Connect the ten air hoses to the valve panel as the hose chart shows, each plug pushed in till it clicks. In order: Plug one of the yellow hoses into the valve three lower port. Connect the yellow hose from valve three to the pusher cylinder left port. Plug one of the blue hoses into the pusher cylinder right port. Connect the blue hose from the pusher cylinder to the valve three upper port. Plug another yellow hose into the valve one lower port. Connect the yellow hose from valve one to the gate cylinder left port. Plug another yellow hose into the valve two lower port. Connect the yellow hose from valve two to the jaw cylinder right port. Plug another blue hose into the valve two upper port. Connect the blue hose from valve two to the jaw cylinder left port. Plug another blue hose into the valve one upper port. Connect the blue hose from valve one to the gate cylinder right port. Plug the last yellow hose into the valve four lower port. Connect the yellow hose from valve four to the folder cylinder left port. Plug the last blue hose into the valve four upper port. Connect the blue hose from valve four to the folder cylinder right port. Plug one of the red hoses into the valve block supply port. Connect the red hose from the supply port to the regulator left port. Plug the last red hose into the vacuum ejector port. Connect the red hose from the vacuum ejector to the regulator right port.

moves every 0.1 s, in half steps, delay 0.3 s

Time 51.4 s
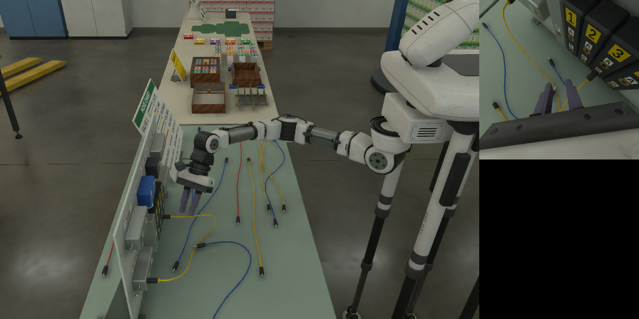C532 R456701498474581448411500545025e545671577

R497538593502462500500e499518494
R496552591500464500500e494516489
R495566583500468500500
R495570573502474500500
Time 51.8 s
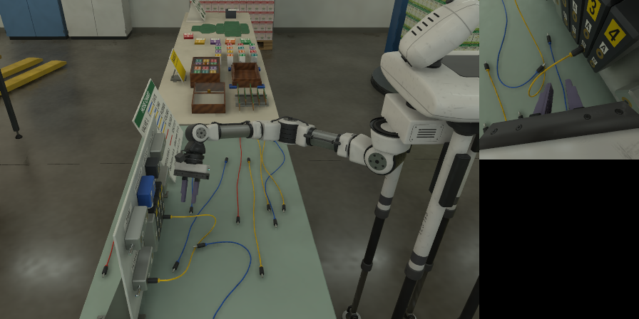C532 R456707518490582443402500518025e546675577

R495562556502482500500
R498546537502488502500
R499524516
hold
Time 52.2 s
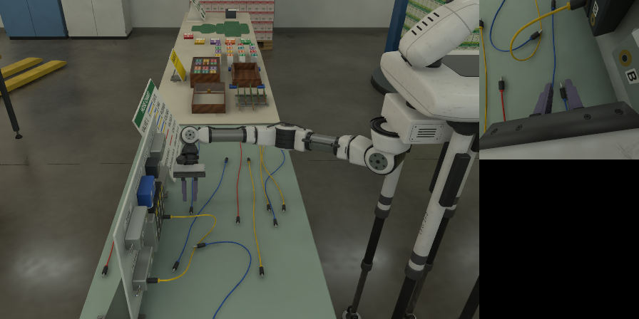C532 R455722535502582442400500497025e544679573

hold
R501514496500502500500
R503528493500504500500
R502534491
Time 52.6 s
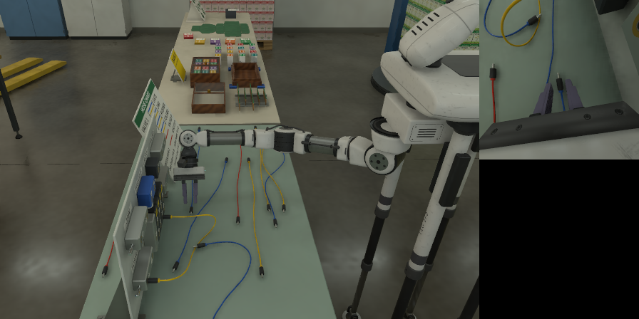C532 R455724536502582443400500495025e543680572

R501532494
R499520496
hold
hold
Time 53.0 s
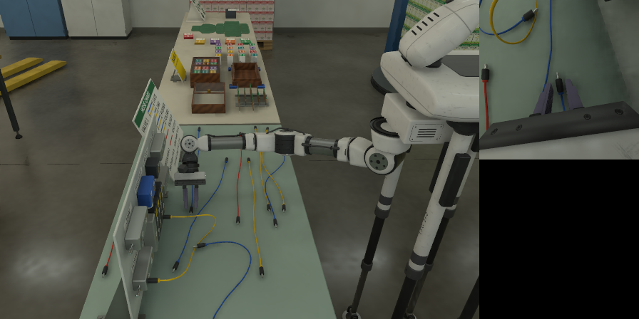C532 R455730535502582443400500497025e544684572

R500502500500500498475
R500498500
hold
hold
hold
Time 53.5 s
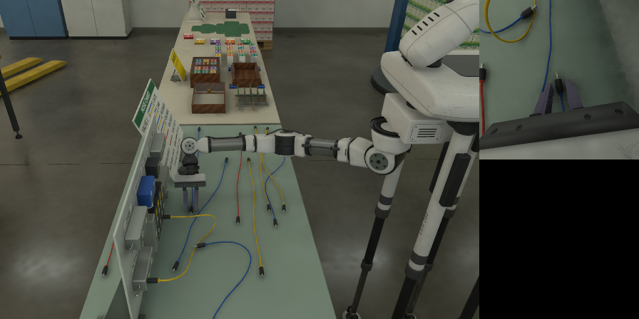C532 R455730535502582443400500497024e544684572

hold
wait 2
R498476492500510500500e512488518
R499450484500520502500e519480535
R501426477500528502500e525476542
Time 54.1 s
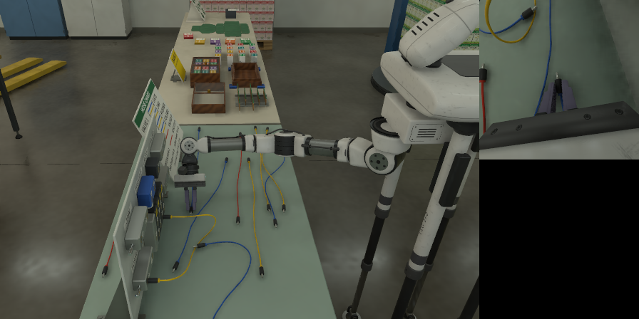C532 R455730535502582443400500497012e544684572

R500410471500534500500e524470538
R499406467500538500500e519464533
R499410465500538500500e518460527
R502424459498538500500
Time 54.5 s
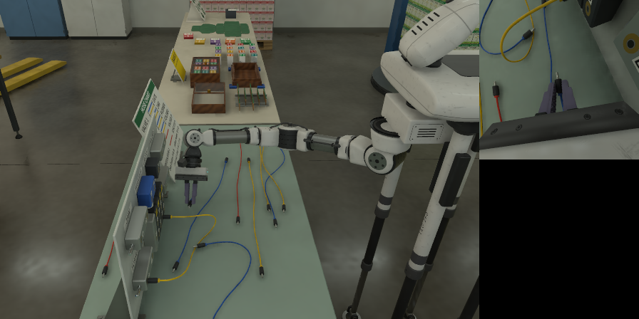C532 R455713529488582444402500521012e549679580

R502440451498538500500
R502458442500538500500
R503472434500538500500e498464500
R501484428498538500500
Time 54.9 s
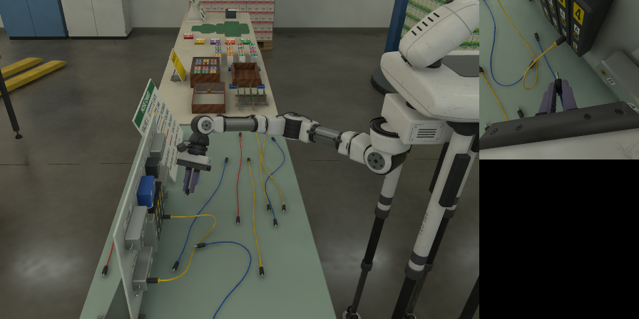C532 R455699521474582449411500545012e552671584

R503492426500538500500
R503494424500538500500
R502494422500538500500e475462466
R503494424500538500500e473456461
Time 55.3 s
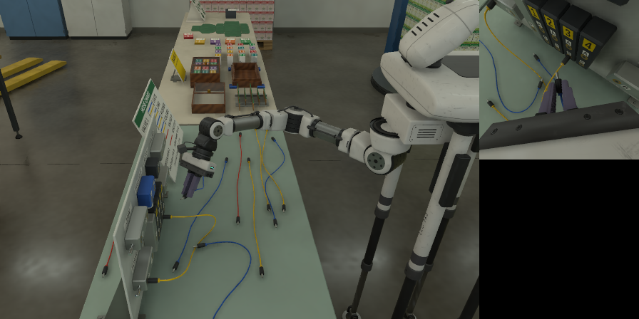C532 R456694506460582458427500568012e550664583

R505494423500538500500e469458451
R505494423500538500500e465464440
R503494424500538500500e463466430
R502494422500538500500e463470422
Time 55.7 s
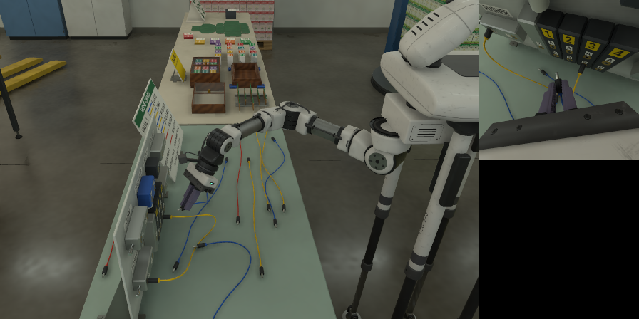C532 R456693486449581472452500588012e544655573

R502496422500540502500e463474412
R503496416500540502500e465480399
R499502408502536500500e466490385
R485514407502526500500e472502385
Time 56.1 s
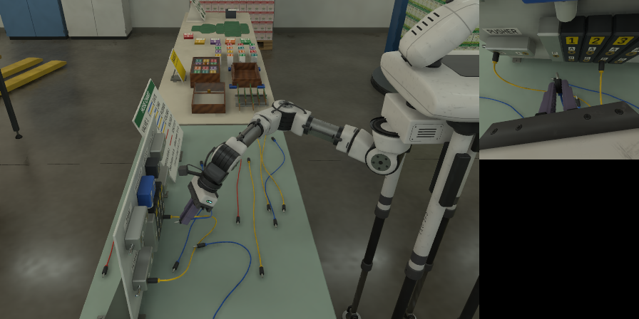C532 R457692471443581486476500597012e536649556

R470530416500514502500e478516396
R462540447
R461542478
R475528497500500500500
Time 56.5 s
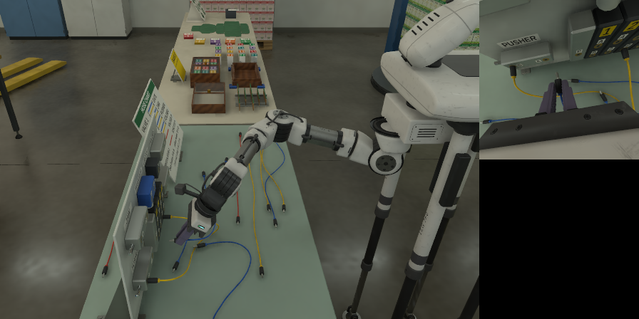C532 R453695451442581498496500600012e530649532

hold
hold
hold
hold
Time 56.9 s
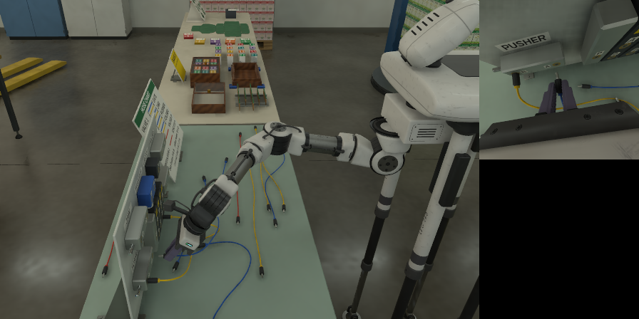C532 R448700448441581498497500600012e528653527

hold
R488500502
R476502503
R472502502498500500500
R475500499
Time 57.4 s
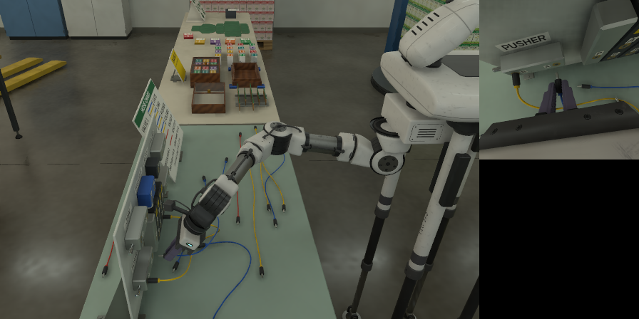C532 R446700449441581498497500600012e528653526

R485498499
R492502500
hold
hold
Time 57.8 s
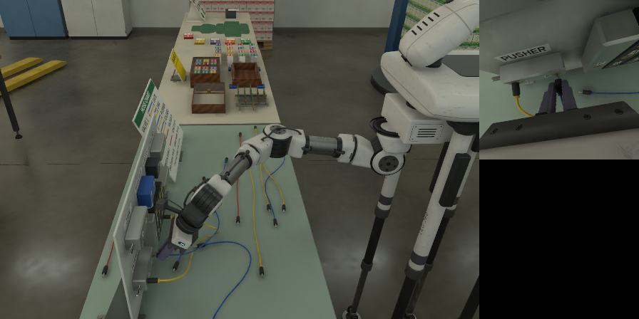C532 R443700449442581498497500600012e528655524

R485502499501500504500
R475502499
R475502499499500506500
R473502497498498509500e499500494
R475502497498498509500e499498494
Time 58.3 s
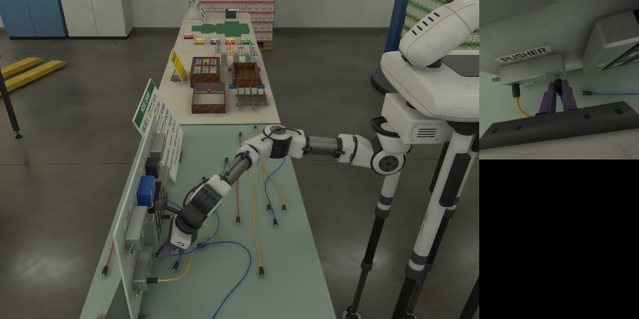C532 R441700449441581499497500600012e528655523

R473502497
R473502497498498511500
hold
hold
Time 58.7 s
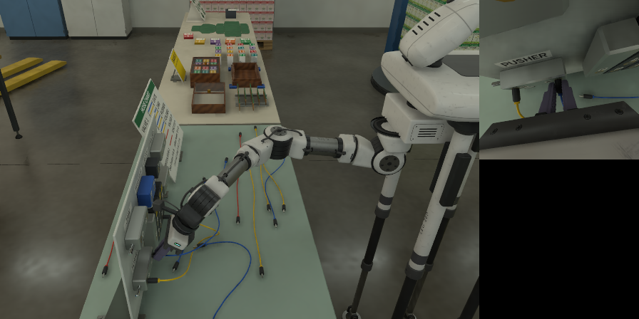C532 R440700449440580498497500600012e528655522

R487502499499500504500
R500502500498500502500
R504500499498498500500
hold
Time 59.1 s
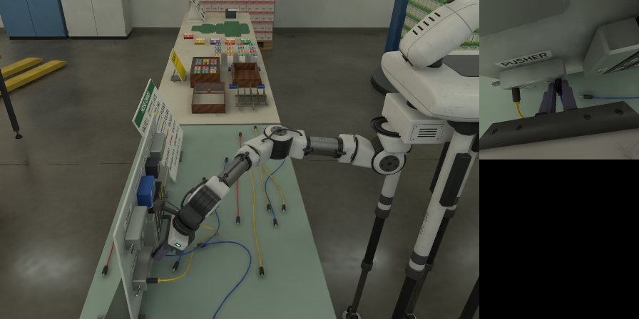C532 R440700449440580499497500600012e528655522

R502500500500500500500
hold
hold
R502500500500500500512
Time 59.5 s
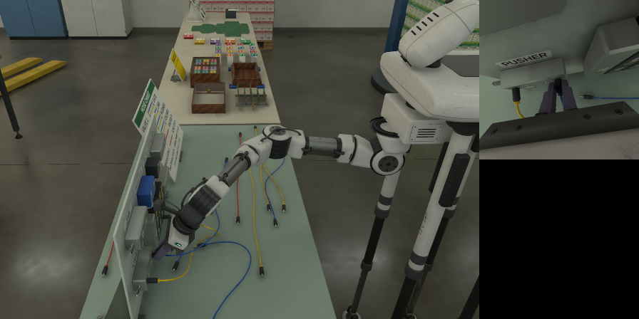C532 R440700449440580498496500600012e528655524

hold
hold
hold
R504496501
R517482505
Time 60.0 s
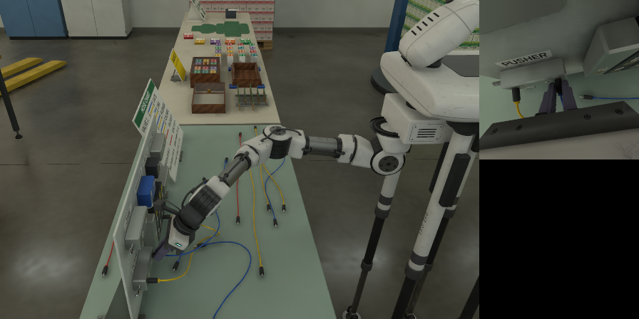C532 R441700449439579498497500600024e528655524

R531464514500504500500
R549456537500514500500e509460543
R560460561500524498500e514456558
R553476587500530498500e516464566
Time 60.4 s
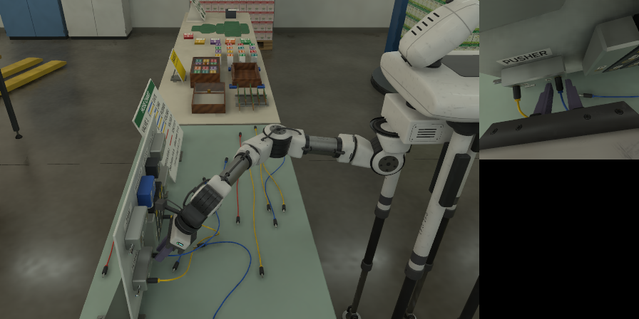C532 R443698450439579498497500600024e529652527

R540494602502534498500
R527506609502536498500
R519512610500536498500e517494560
R513516612500536498500e518494558
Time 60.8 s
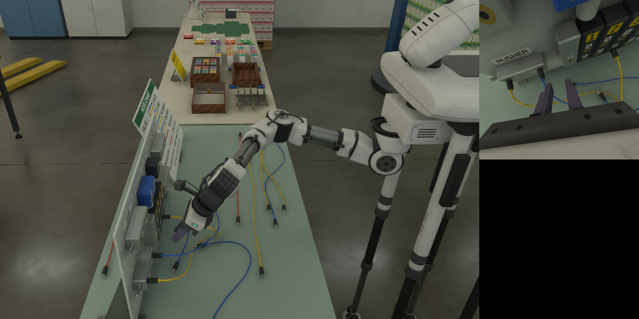C532 R456691467441580511518500598024e532645541

R511516610500536498500e520498555
R509518611500536498500e519502551
R507518611502536498500e520504549
R508518609502534498500e520504545
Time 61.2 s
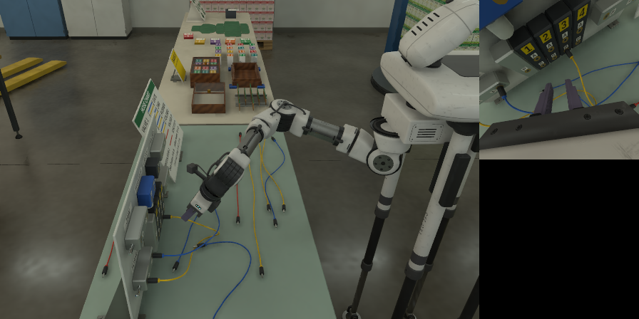C532 R459694491446580525544501590024e536644554

R508518609500534498500e522506547
R508518609500534500500e524506546
R508518609500534500500e523506542
R508516607500534498500e523510540
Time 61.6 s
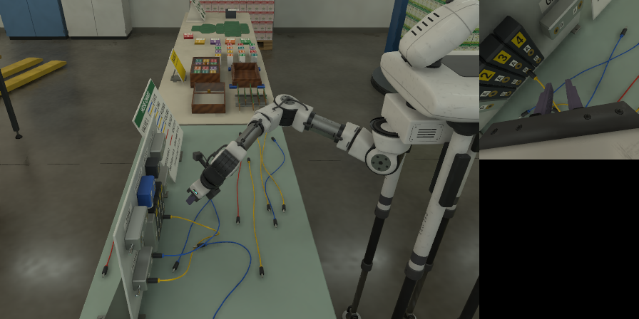C532 R461698513454581537563500577024e541645565

R508518609500534498500e522510536
R508520607500534500500e521510534
R507524605500532500500e521512532
R507534601500530500500e518518529
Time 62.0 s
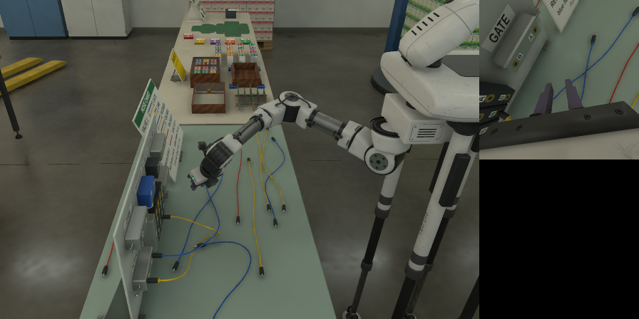C532 R463702540468582548583500556024e546647574

R503546595500528500500e513526524
R502558587500524500500e508532519
R502566577500520498500
R500560561500516500500
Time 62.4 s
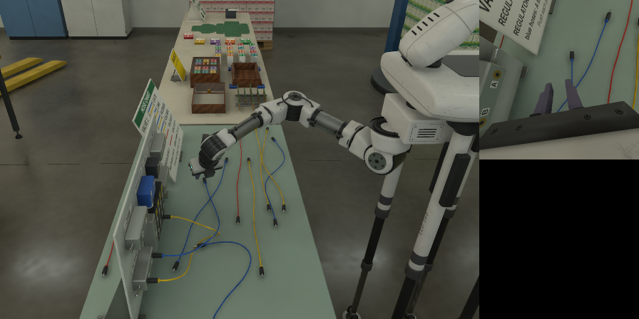C532 R464708559478582553593500537024e550651581

R499546543500510500500
R501526522500506500500
hold
R500500500
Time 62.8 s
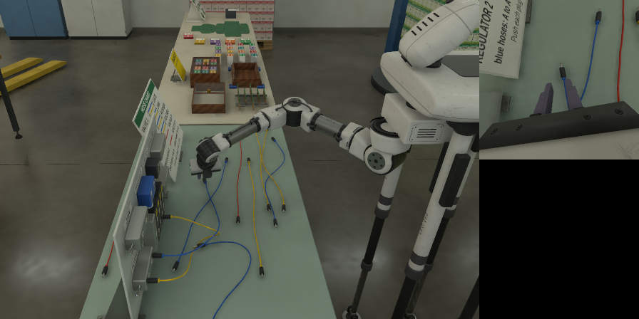C532 R464721575486582555597500524024e551659583

hold
R500502502
R500512512500498500500
R500524520500496500500
R500534520e503512505
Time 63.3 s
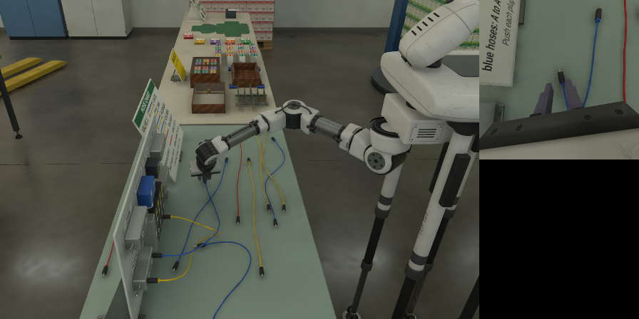C532 R464723577487582556598500522024e551660583

R499534513e500514502
R499520504e502508502
R500508500
hold
